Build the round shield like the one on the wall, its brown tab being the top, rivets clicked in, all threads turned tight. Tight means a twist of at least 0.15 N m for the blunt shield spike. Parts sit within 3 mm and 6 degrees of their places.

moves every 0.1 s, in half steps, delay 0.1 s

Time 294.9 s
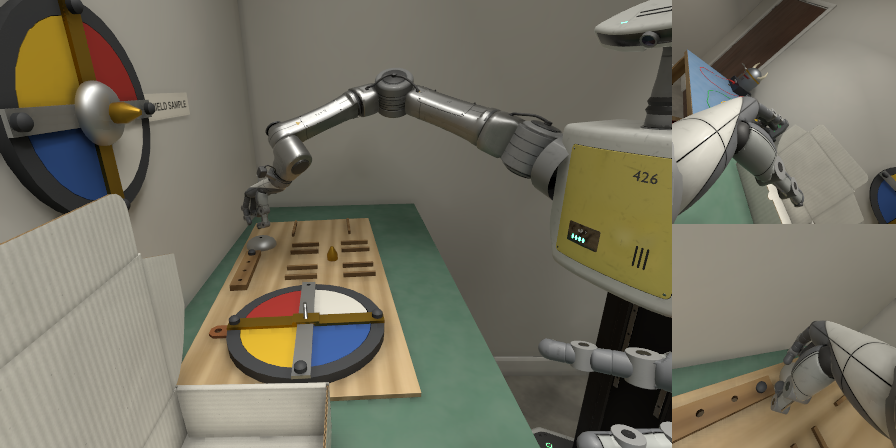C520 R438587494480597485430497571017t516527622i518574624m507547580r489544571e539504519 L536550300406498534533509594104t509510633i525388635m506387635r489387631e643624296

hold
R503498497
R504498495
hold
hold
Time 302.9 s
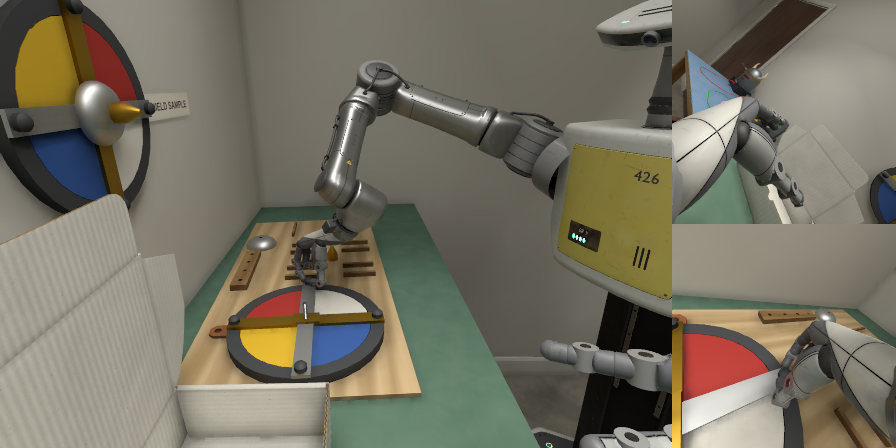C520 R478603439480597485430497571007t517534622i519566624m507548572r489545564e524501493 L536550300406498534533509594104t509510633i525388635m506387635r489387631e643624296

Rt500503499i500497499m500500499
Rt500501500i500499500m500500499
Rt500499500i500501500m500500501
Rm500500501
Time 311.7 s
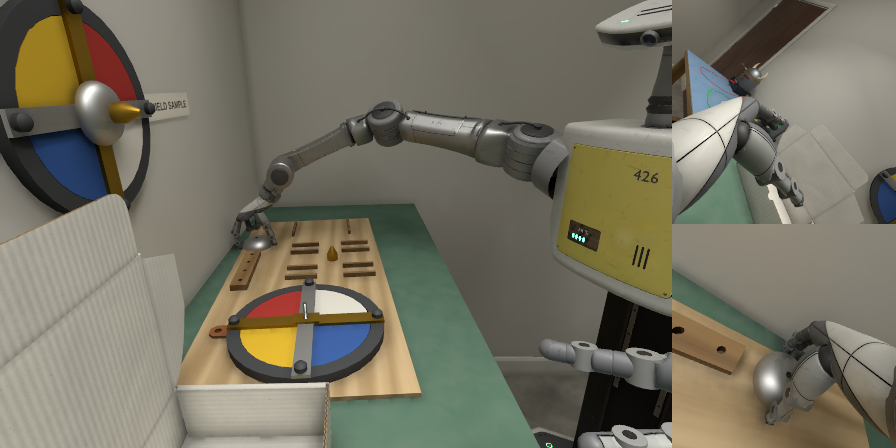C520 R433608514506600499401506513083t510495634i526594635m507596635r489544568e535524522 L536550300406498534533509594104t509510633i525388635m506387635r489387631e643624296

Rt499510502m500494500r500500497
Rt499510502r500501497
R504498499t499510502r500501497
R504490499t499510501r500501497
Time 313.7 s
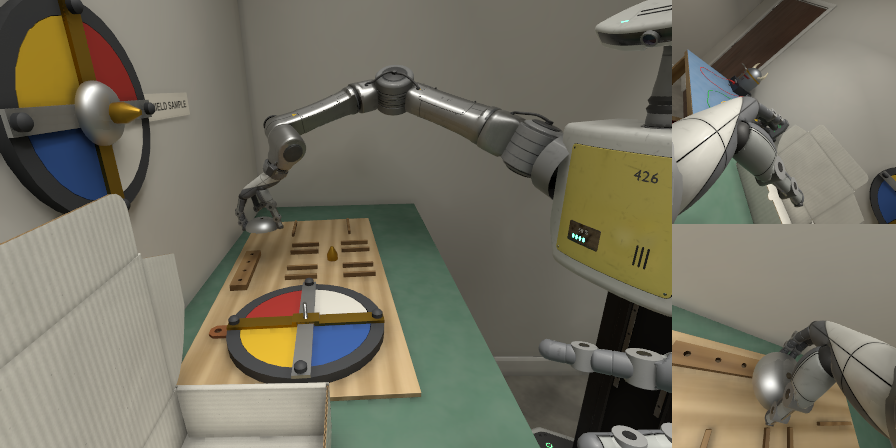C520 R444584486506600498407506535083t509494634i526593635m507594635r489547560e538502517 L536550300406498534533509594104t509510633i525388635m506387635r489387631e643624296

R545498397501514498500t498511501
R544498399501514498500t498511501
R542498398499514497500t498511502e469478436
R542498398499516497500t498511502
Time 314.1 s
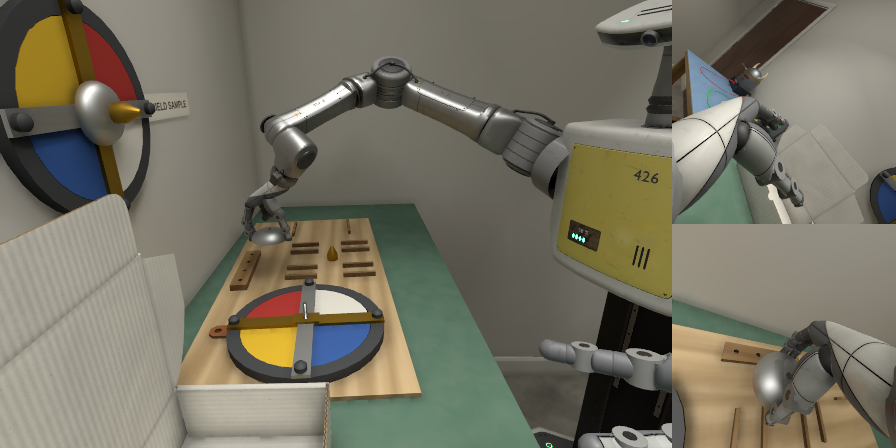C520 R453584465506600498411506545083t509494633i526593635m507594635r489547560e534497508 L536550300406498533533509594104t509510633i525388635m506387635r489387631e643624296

R544496399500516500500t498511502
R546498399500514500500t498511501
R543496401501514498500t498511501
R541498400501514498500t498511501e473488412
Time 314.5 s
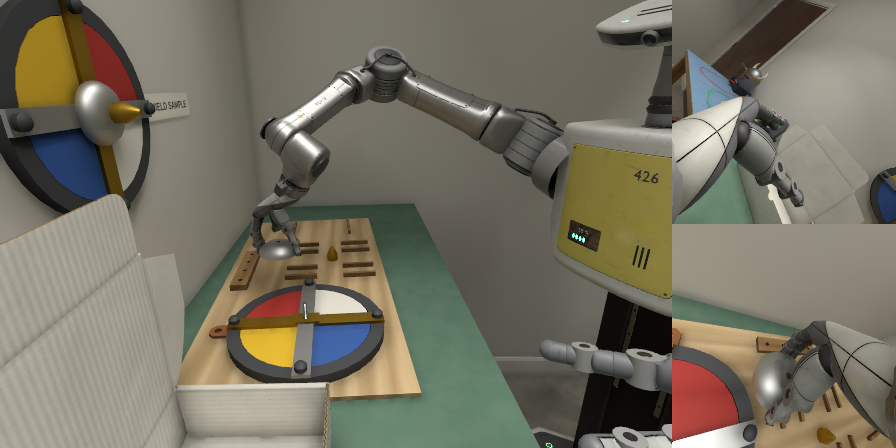C520 R461584444506600497416507555083t509494634i526593635m507594635r489547560e528493494 L536550300406498533533509594104t509510633i525388635m506387635r489387631e643624296

R541498400501514498500t498511501
R543498401500514500500t498511501
R543498403500514500500t498511502
R541502408499514497500t498511502
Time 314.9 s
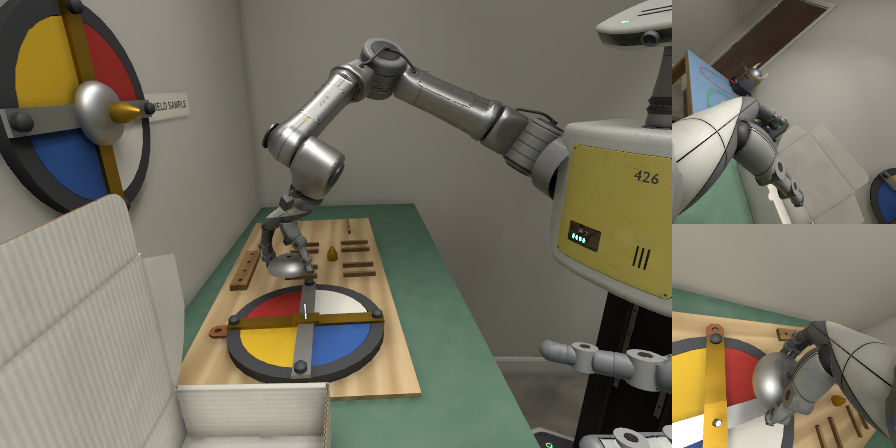C520 R470584423506600497423507563083t509494633i526593635m507594635r489547560e523491477 L536550300406498533533509594104t509510633i525388635m506387635r489387631e643624296

R537508418499514497500t498511502
R526526443t498511501
R514538471500504500500t498511501e487522457
R505528491t498511501e493514476
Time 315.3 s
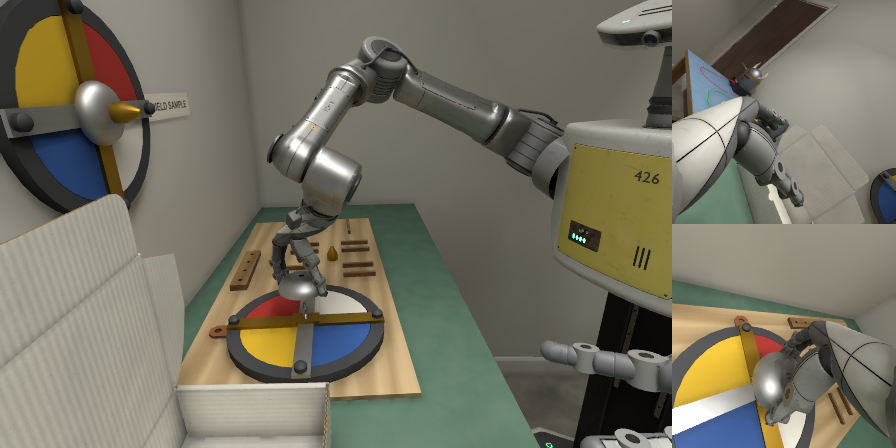C520 R477587406506600496429507570083t509494634i526593635m507594635r489547560e520493461 L536550300406498533533509594104t509510633i525388635m506387635r489387631e643624296

R503510499t498511501
Rt498511501
Rt497511502
Rt497511502
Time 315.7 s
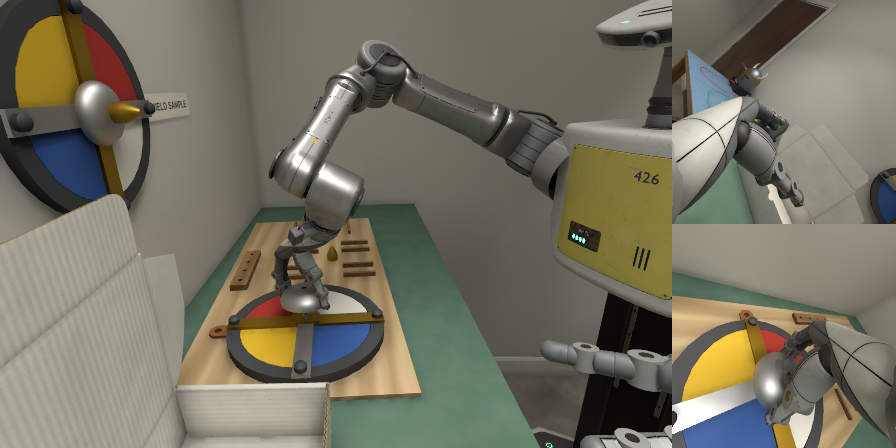C520 R477590405506600496429507570083t509494633i526593635m507594635r489547560e520494458 L536550300406498534533509594104t509510633i525388635m506387635r489387631e643624296

Rt497511502
R501498504t497511501
R500500506t497511501
Rt497511501
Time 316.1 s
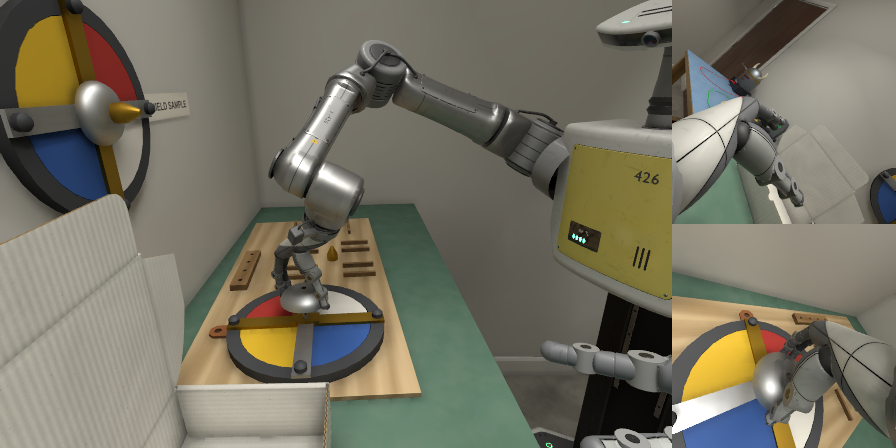C520 R477590405506600496429507570083t509494634i526593635m507594635r489547560e520494459 L536550300406498534533509594104t509510633i525388635m506387635r489387631e643624296

Rt497511501
Rt497511501
Rt497511501
R501500503t497511501
R501508503502498501500t497511501
R501512503t497511502
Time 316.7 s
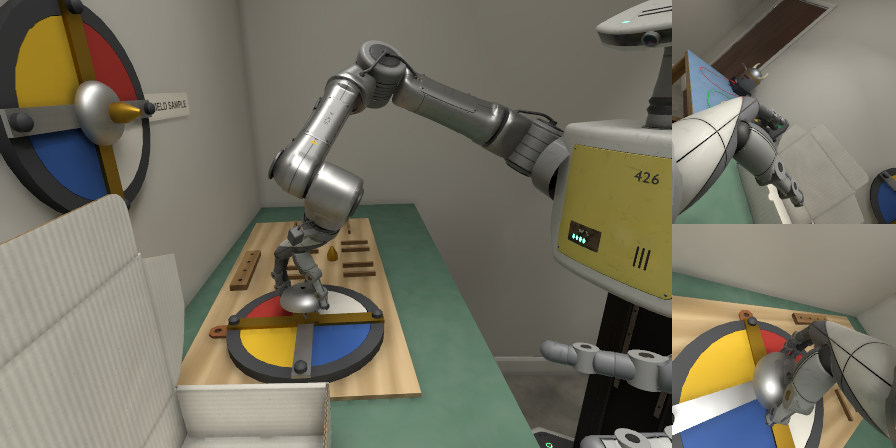C520 R477591406506600496429507570083t509494633i526593635m507594635r489547560e520494459 L536550300406498534533509594104t509510633i525388635m506387635r489387631e643624296

R502510501t497511502
R502504501t497511502
R504502501t497511501
R503502503t497511501
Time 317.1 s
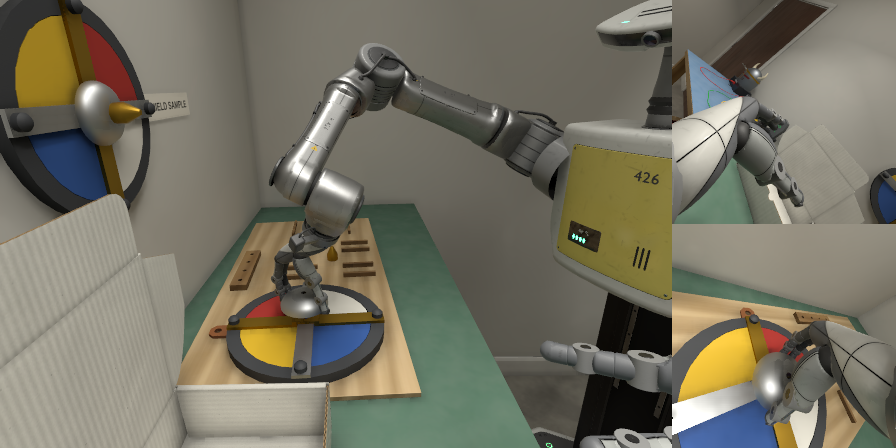C520 R477593405506600497429507570083t509494634i526593635m507594635r489547560e519495458 L536550300406498534533509594104t509510633i525388635m506387635r489387631e643624296

R502502505t497511501
R501502504t497511501
R499502504t497511501
R497502501t497511501
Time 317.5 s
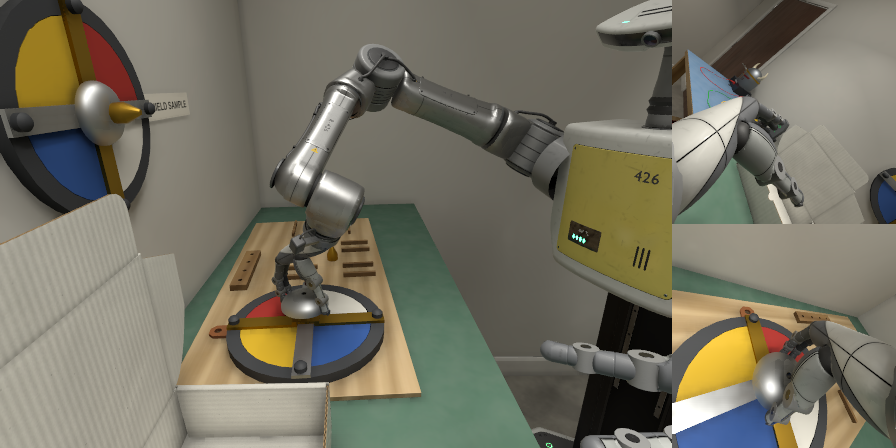C520 R477594406506600497429507570083t509494633i526593635m507594635r489547560e519496458 L536550300406498534533509594104t509510633i525388635m506387635r489387631e643624296

R502500501t497511501
Rt497511501
Rt497511501
Rt497511502
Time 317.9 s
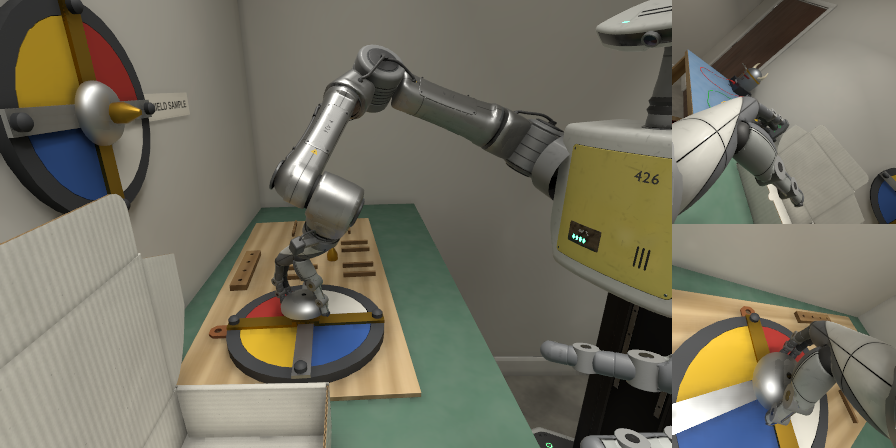C520 R477594406506600497429507570083t509494633i526593635m507594635r489547560e519496458 L536550300406498534533509594104t509510633i525388635m506387635r489387631e643624296

Rt497511502
Rt497511501
R501504503t496511501
R501516503502500501500t496511501
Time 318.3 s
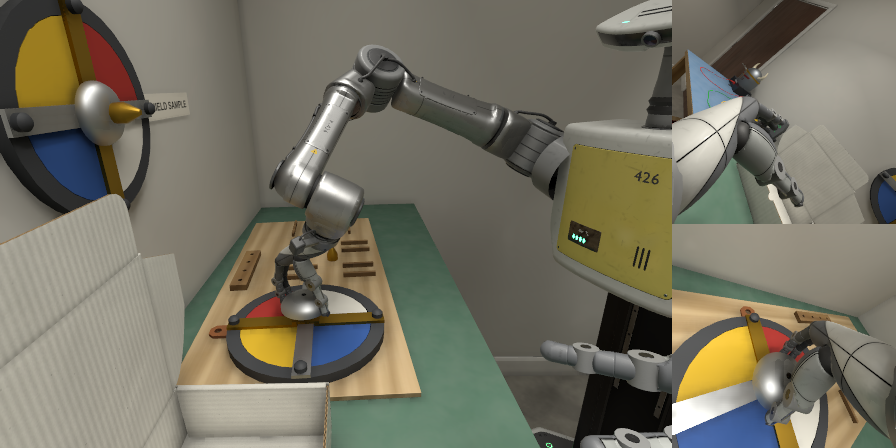C520 R477594406506600497429507570083t509494633i526593635m507594635r489547560e519496458 L536550300406498534533509594104t509510633i525388635m506387635r489387631e643624296

R502526501503500499500t496511501
R502528501t496511501
R501522503t498505501i500497500m500498500
Rt500500501i500499500m500499500
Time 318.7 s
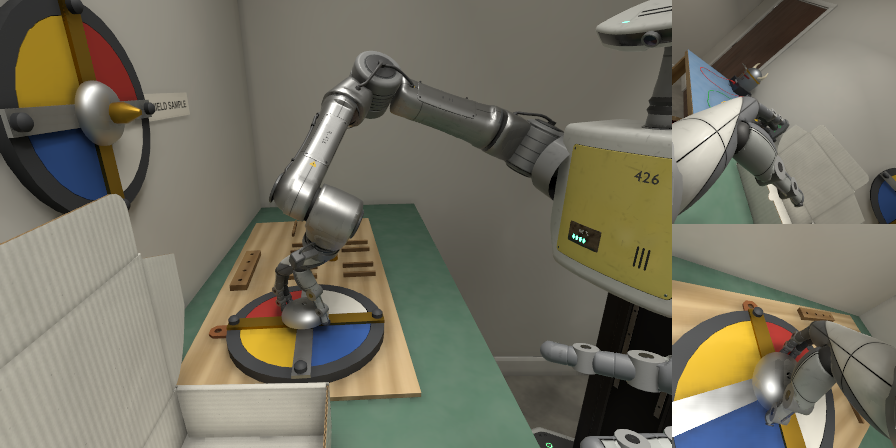C520 R477600406507600498429506570083t509494633i526593635m507594635r489547560e517499456 L536550300406498534533509594104t509510633i525388635m506387635r489387631e643624296

Rt500499500i500501500m500501500
hold
Rt500499500i500502500m500502500
Ri500502500m500502500
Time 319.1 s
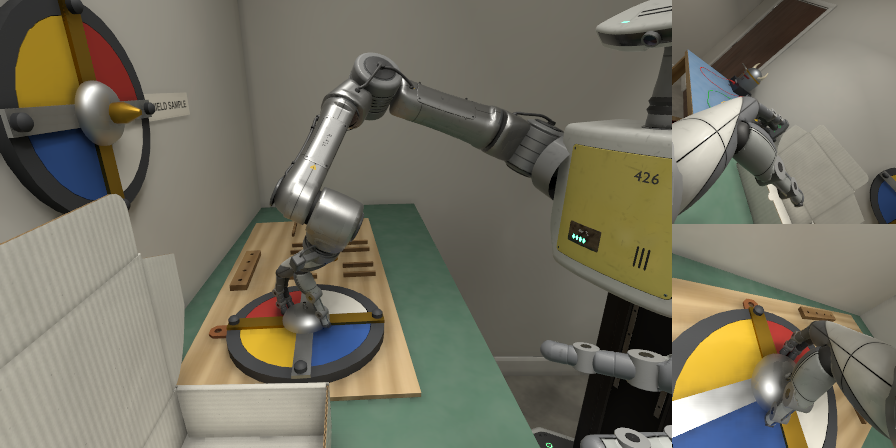C520 R477601406507600498429506570085t509493634i526594635m507595635r489547560e517500456 L536550300406498534533509594104t509510633i525388635m506387635r489387631e643624296

Rt499496499i500507500m500507500r500499503
Rt500498499i500512500m500512500r500497506
Ri500512500m500511500r500497507
Rr500498507
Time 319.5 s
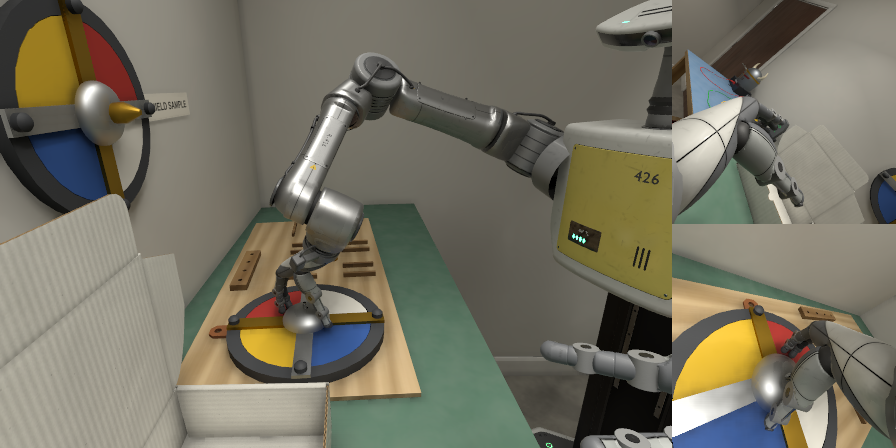C520 R477601406507600498429506570098t509490633i526604636m507605636r489545565e517500456 L536550300406498534533509594104t509510633i525388635m506387635r489387631e643624296

hold
Rt500501501r500500503
R502486501t500502501
R502466501
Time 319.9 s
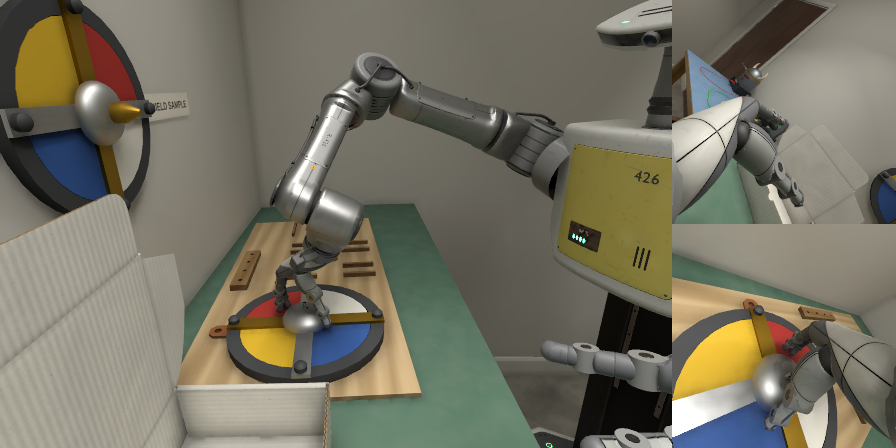C520 R477600406507600498429506570102t509490633i526609635m507608635r489543570e517500456 L536550300406498534533509594104t509510633i525388635m506387635r489387631e643624296

R501446503t500503501
R501436503
R501448503
R502472501
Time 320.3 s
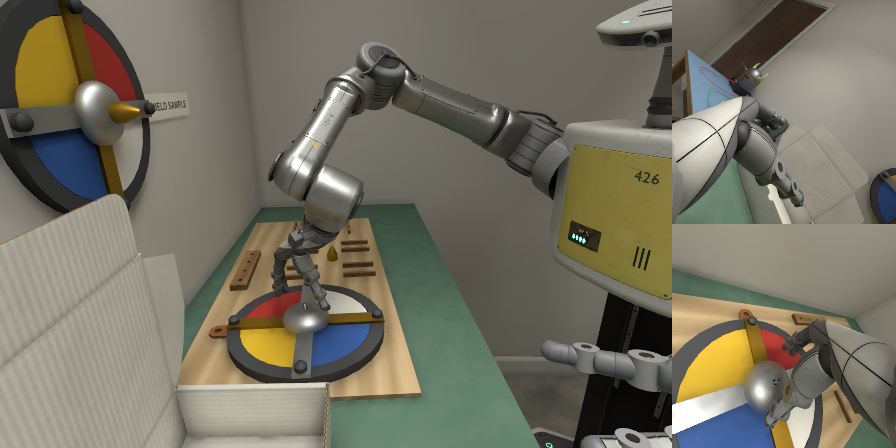C520 R477590406507600498429506570099t509493634i526609635m507608635r489544571e519495458 L536550300406498534533509594104t509510633i525388635m506387635r489387631e643624296

hold
hold
hold
R506484513499498510500t500502500i499497500m500497500
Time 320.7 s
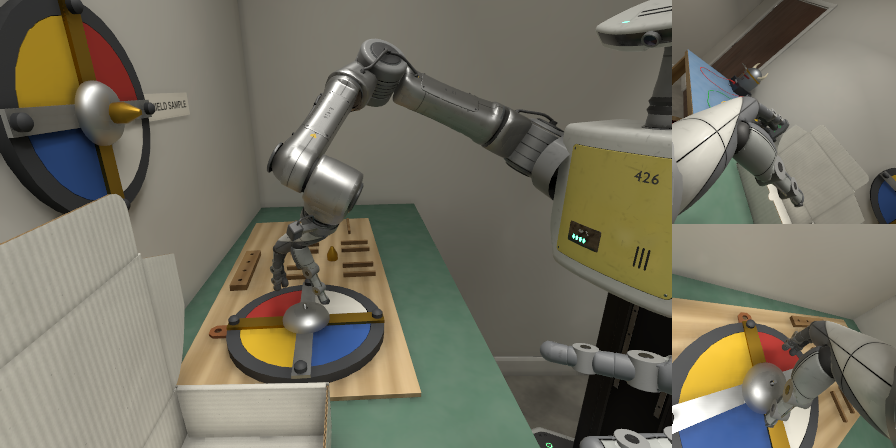C520 R477588405507600498429506570099t509493634i526609635m507608635r489544571e520493459 L536550300406498534533509594104t509510633i525388635m506387635r489387631e643624296

R509470522495496520500t501505500i499493500m500493500
R515460537493496527500t501508500i500491500m500490500e526454535
R518464546494494530500t502509500i500490500m500489500
R519474555496494535500t502509500i500490500m500489500
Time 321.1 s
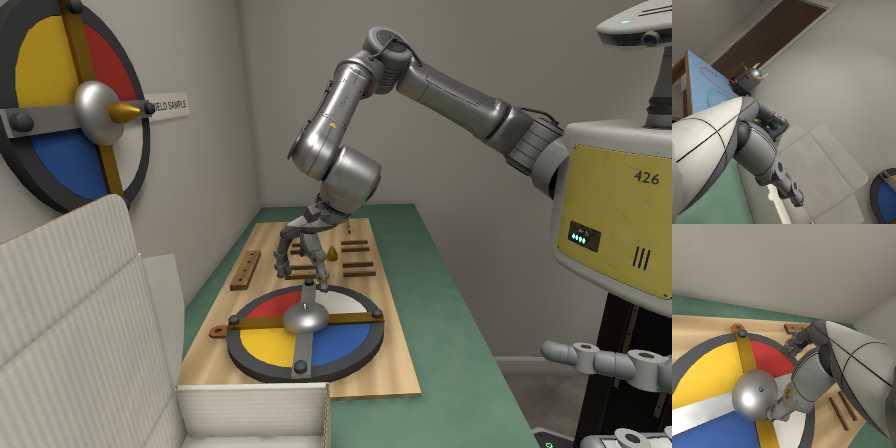C520 R478582411492600495427498568083t510500634i525600636m507600635r489544571e523487464 L536550300406498534533509594104t509510633i525388635m506387635r489387631e643624296

R519486562498494535500t502509500i500489500m500490500
R520494569500494536500t502509500i500489500m500490500
R522498576500492536500t502509500i500489500
R524502583501492532500t502509500i500496500m500495500
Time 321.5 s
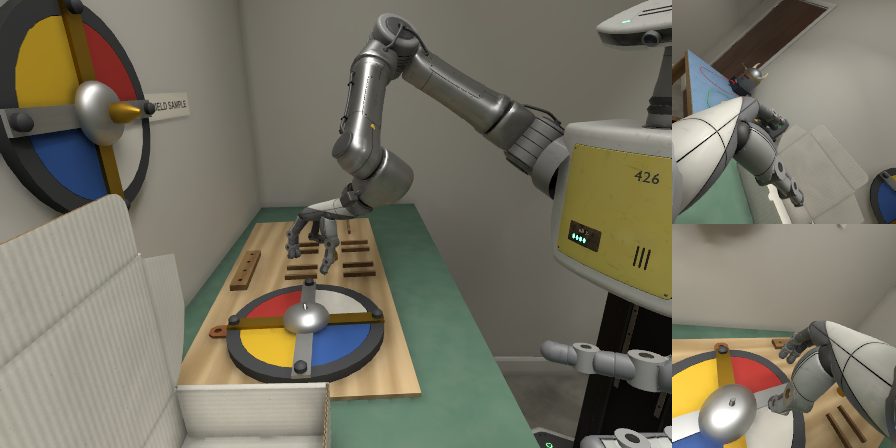C520 R481580423468594492426480564058t512512634i525586636m507587635r489544571e529481472 L536550300406498534533509594104t509510633i525388635m506387635r489387631e643624296

R525502587504492525500t500499500m500499500e506518572
R522500595510492508500t500503499i500497499m500496499e515528607
R521498603513492492500t500500499i500498500m500498500e533530628
R521498609517492483500t501505500m500498500e551532639
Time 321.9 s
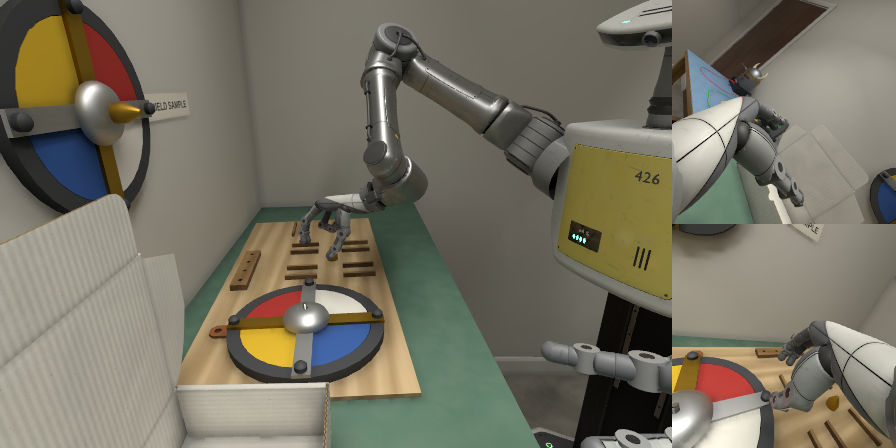C520 R485580442457590493425469558049t513516634i525582635m507583635r489544571e532483488 L536550300406498534533509594104t509510633i525388635m506387635r489387631e643624296

R522498607517492481500i500498500m500498500e564540639
R522498607515492482500t500501501i500499500m500499500e579548638
R521498605511490481500t500501500e593556634
R521506603511490481500i500501500e595556616
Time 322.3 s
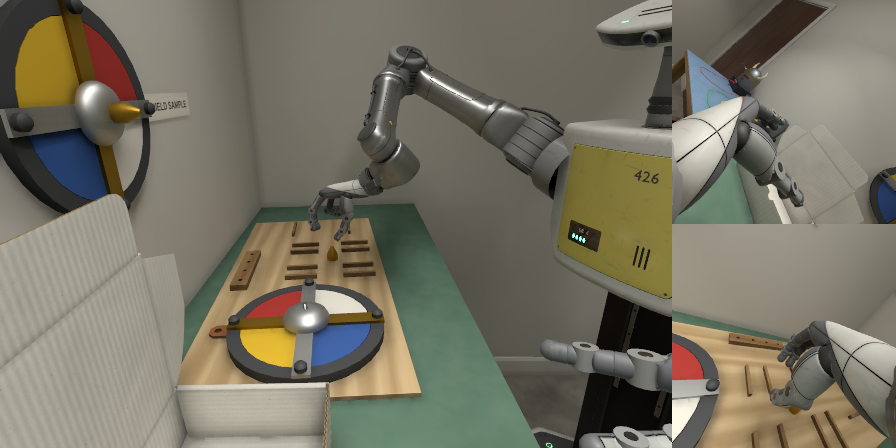C520 R490580464469595501418473550045t513519634i525580635m507581635r489544571e545490517 L536550300406498534533509594104t509510633i525388635m506387635r489387631e643624296

R519514596510490484500e588556592
R517528574508490494500e566550566
R514536551506492502500
R510526527
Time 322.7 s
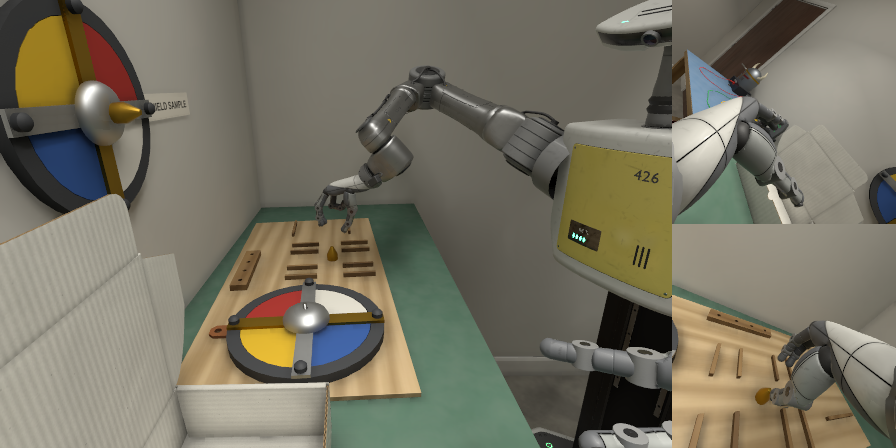C520 R493584482477597505412477542044t514520634i525581635m507581635r489544571e563502537 L536550300406498534533509594104t509510633i525388635m506387635r489387631e643624296

hold
R503498499
hold
hold
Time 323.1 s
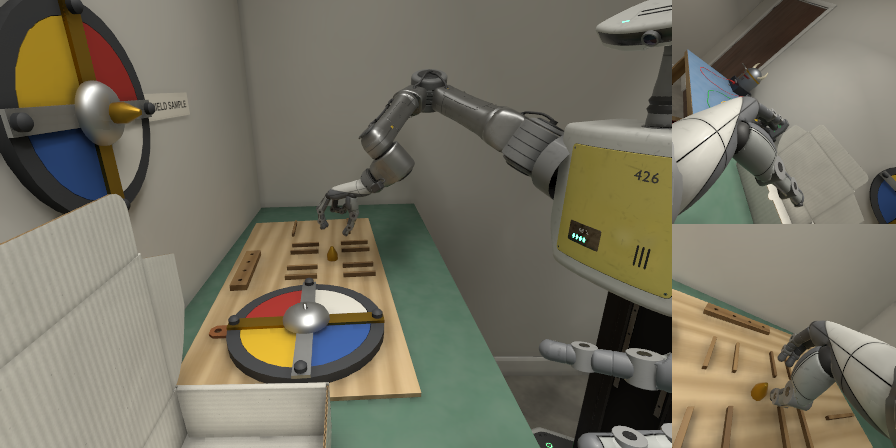C520 R494587484476597505412476541044t514520634i525581635m507581635r489544571e566505540 L536550300406498534533509594104t509510633i525388635m506387635r489387631e643624296

hold
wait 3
R496514499499500491500
R489532500496500482500
R485546501495500473500
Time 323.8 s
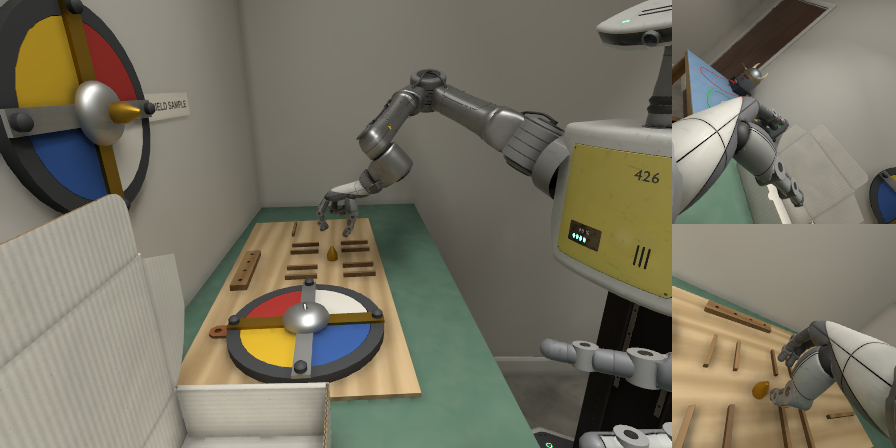C520 R494589484480598505411480541044t514520634i525581635m507581635r489544571e565504539 L536550300406498534533509594104t509510633i525388635m506387635r489387631e643624296

R486550504493500470500
R489548502495500477500
R493544502496500486500
R500542500
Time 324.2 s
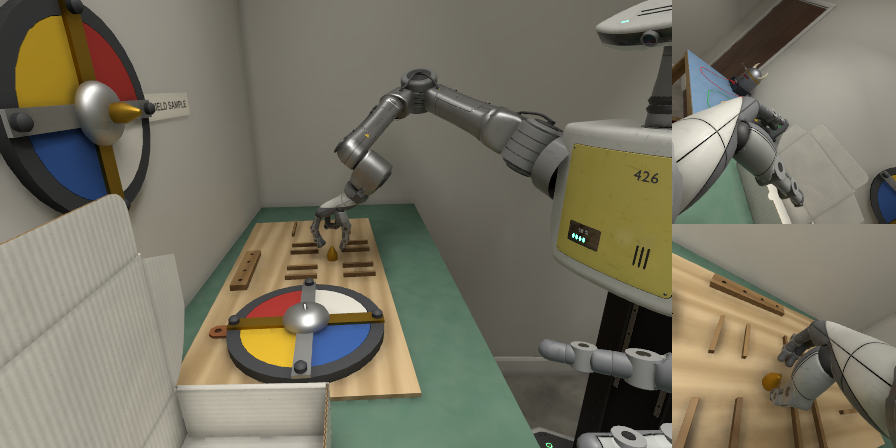C520 R491599484498600501409498542044t514520634i525581635m507581635r489544571e559504535 L536550300406498534533509594104t509510633i525388635m506387635r489387631e643624296

R502536501
R502522501
hold
hold
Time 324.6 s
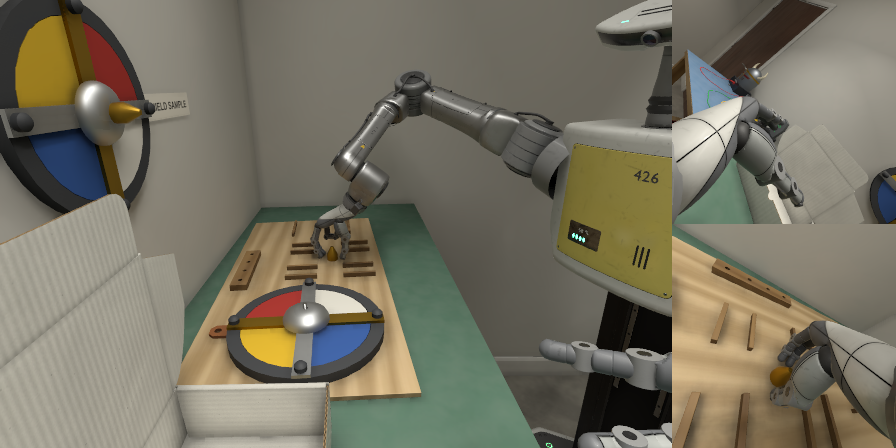C520 R491606484500600501409500542044t514520634i525581635m507581635r489544571e554506533 L536550300406498534533509594104t509510633i525388635m506387635r489387631e643624296

Rt500502500i500498500m500498500
Rt501505500i500495500m500495500
Rt501508500i500492500m500492500
Rt502510500i500490500m500490500
Rt502510500i500489500m500489500
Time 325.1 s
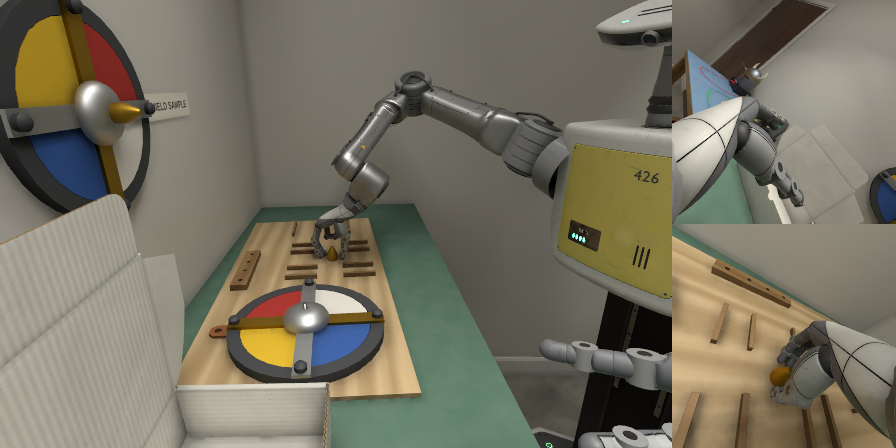C520 R491606484500600501409499542035t514525634i525576635m507576635r489544571e554506533 L536550300406498534533509594104t509510633i525388635m506387635r489387631e643624296

R503498499t501509500i500495500m500495500
Rt500499500i500499500m500499500
Rt500504498i500498499m499498498r500500499
Rt500507498i499496499m499496498r500500497
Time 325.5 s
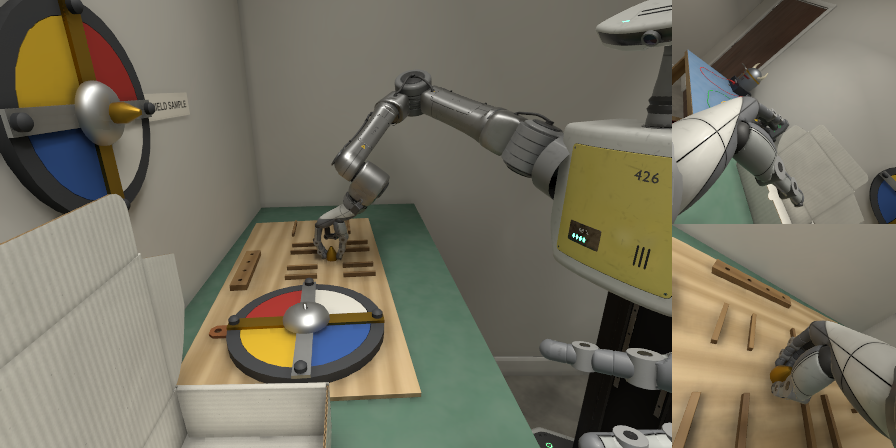C520 R491606484499600501409499542024t515529635i526570636m507570636r489544571e554506533 L536550300406498534533509594104t509510633i525388635m506387635r489387631e643624296

Rt501508498i499497499
Rt501508498i499496499m500496499r500500497
Rt501508498r500500497
Rt500507499r500500497
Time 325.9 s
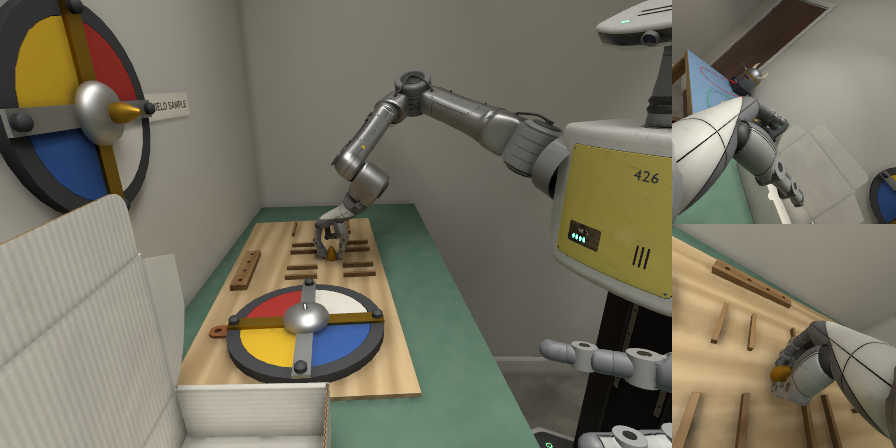C520 R491606484499600501409499542022t515530634i525569636m506569635r489544567e554506533 L536550300406498534533509594104t509510633i525388635m506387635r489387631e643624296

R503496499t500507499r500500497
R503486499
R502476501t500508498r500501498
R502470501
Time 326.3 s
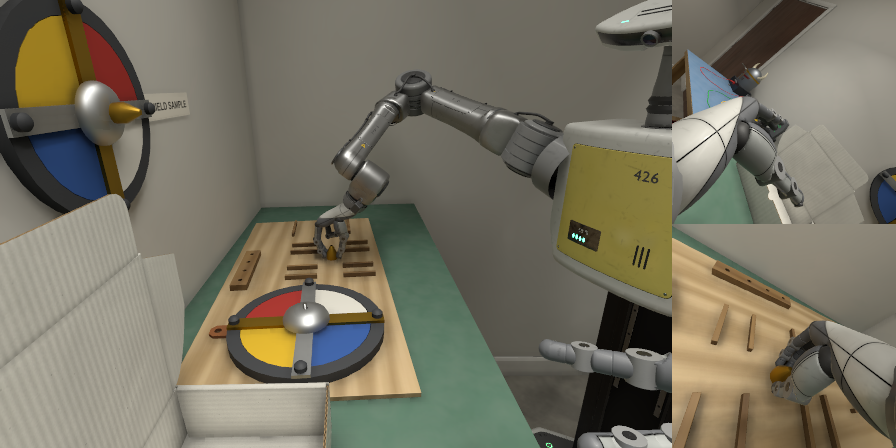C520 R491604484499600501409499542022t515530634i525569636m507569635r489544564e555505534 L536550300406498534533509594104t509510633i525388635m506387635r489387631e643624296

R503468499498498499500
R503462499500492500500t500507498r500501499
R501452498500484500500t500507498
R501436492500476500500t500508498
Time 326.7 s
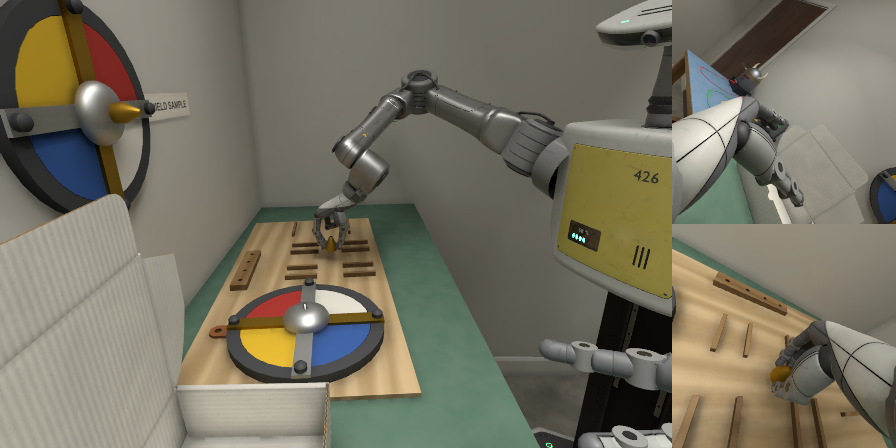C520 R491597484500600500408499538022t515530634i525569636m507569635r489545562e559505536 L536550300406498534533509594104t509510633i525388635m506387635r489387631e643624296

R498422480500470500500t500508499
R496438458500464500500t500508499
R492464433498462499500t500508498
R487484409498462499500t500508498
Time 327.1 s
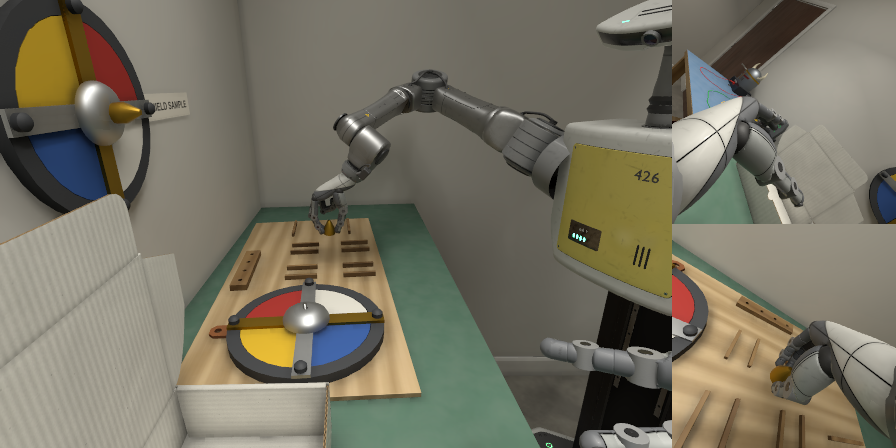C520 R490585478499600500401499516022t515530634i525569636m507569635r489545562e566505540 L536550300406498534533509594104t509510633i525388635m506387635r489387631e643624296

R484494395500462500500t500507498
R487498387499460502500t500507498
R487498387499460502500t500507498e433476438
R486500389497462501500t500508498e434478434
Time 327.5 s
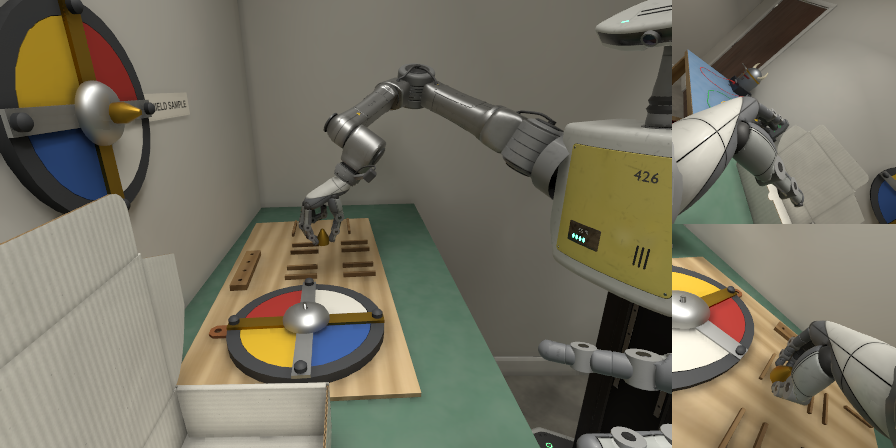C520 R487584457499600500401499488022t515530634i525569636m507569635r489545562e555501531 L536550300406498533533509594104t509510633i525388635m506387635r489387631e643624296

R484498388497462501500t500508498e435484433
R485498387498460499500t499508499e435492431
R486500389498460499500t499507499e438496428
R486500389497460501500t499507498
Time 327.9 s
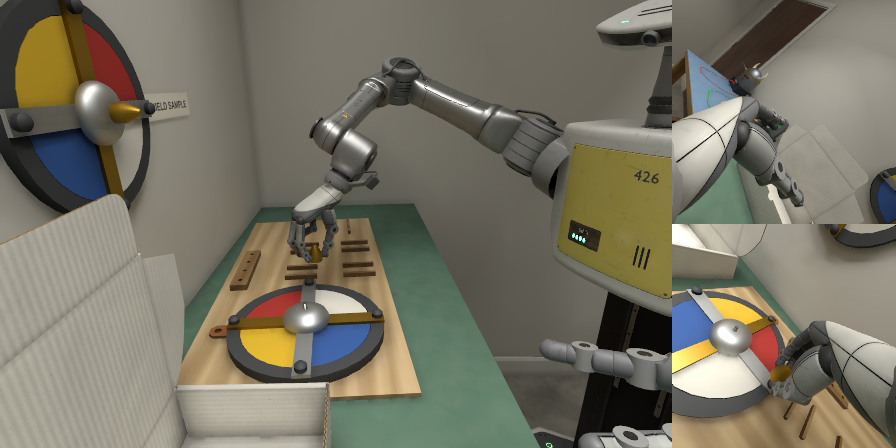C520 R483583434500600500408500461022t515530634i525569636m507569635r489545562e541497518 L536550300406498533533509594104t509510633i525388635m506387635r489387631e643624296

R485498391497462501500t499508498
R487500398497462501500t499508498
R487504409497466501500t499508498
R491516435497476501500t499508498
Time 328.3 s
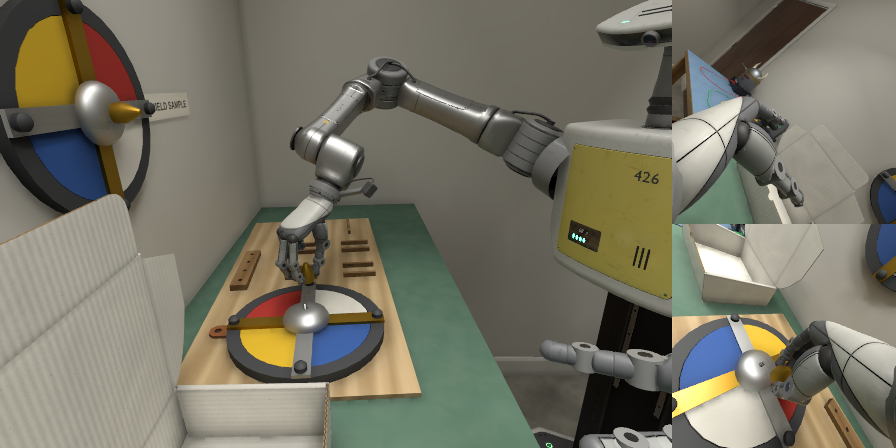C520 R480584412500600500422500438022t515530634i525569636m507569635r489545562e530498503 L536550300406498533533509594104t509510633i525388635m506387635r489387631e643624296

R496528463t499508498
R500524487t499507498
R503508499499500502500t499507498
Rt499507498
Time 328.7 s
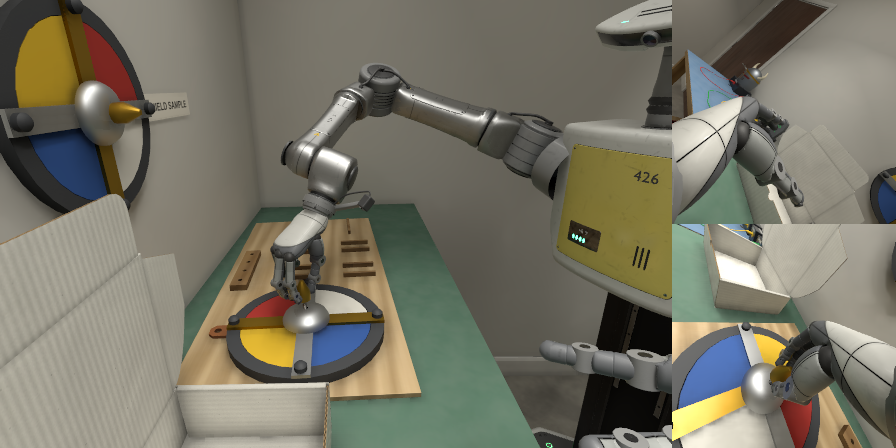C520 R478588404499600499427499432022t515530634i525569636m507569635r489545562e525502496 L536550300406498534533509594104t509510633i525388635m506387635r489387631e643624296

R502498501t499508498
R502500501t499508499
R501506503t499508499
R503514503498500499500t499508498e496504494
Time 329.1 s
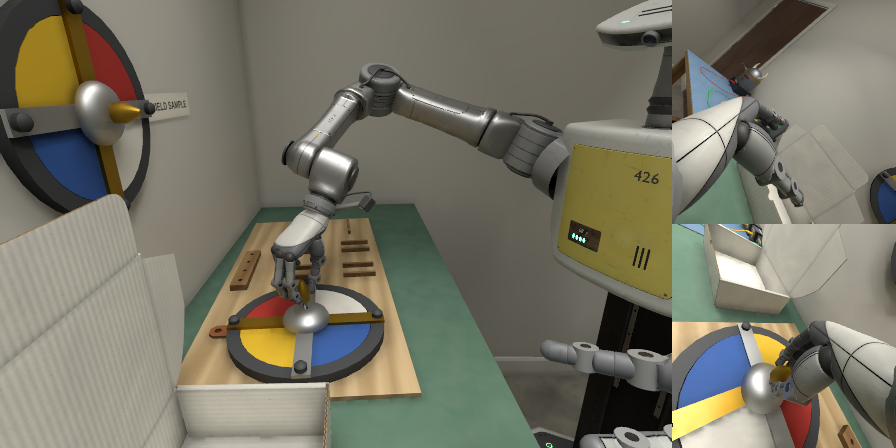C520 R479588404499600499427499432022t515530634i525569636m507569635r489545562e525502496 L536550300406498534533509594104t509510633i525388635m506387635r489387631e643624296

R503516503t499508498
R503512503t499507498
R502512501t499507498
R502514501t498507498
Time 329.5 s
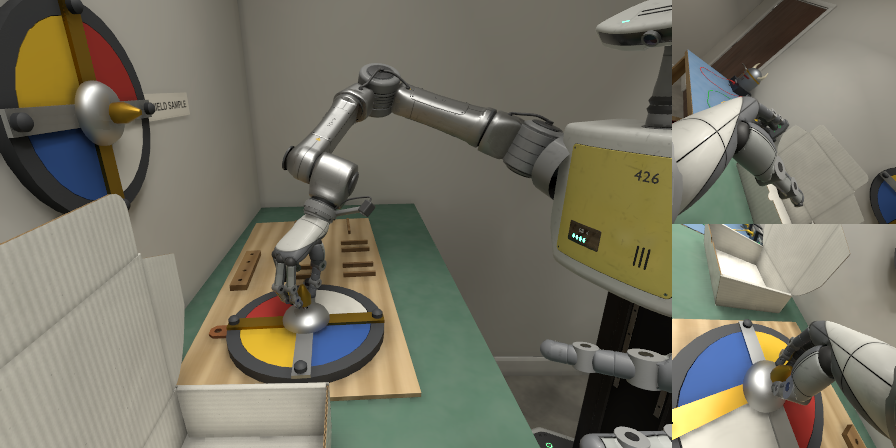C520 R479590405499600498427498432022t515530634i525569636m507569635r489545562e525502496 L536550300406498534533509594104t509510633i525388635m506387635r489387631e643624296

R502512501t498507499
Rt498507499
Rt498507499m500498500
Rt498507498
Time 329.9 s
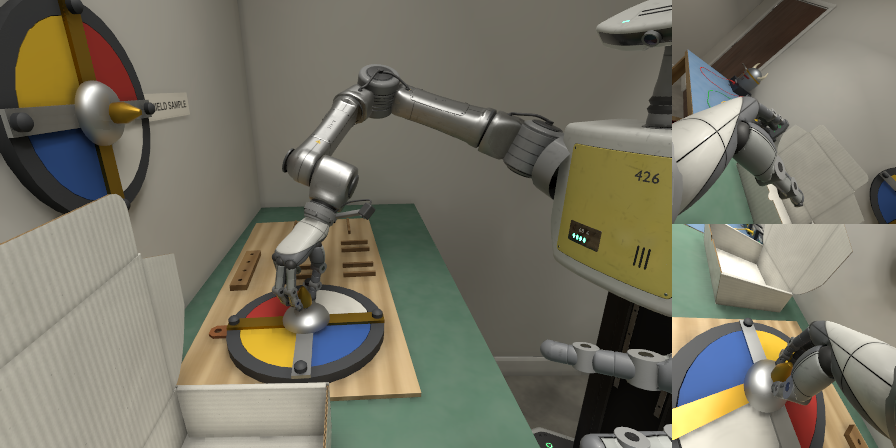C520 R479592405499600498427498432022t515530634i525569636m507568635r489545562e524503496 L536550300406498534533509594104t509510633i525388635m506387635r489387631e643624296

Rt498508498
R502492501t498508498
R504486501t498508498
R503488503489498500500t498508498
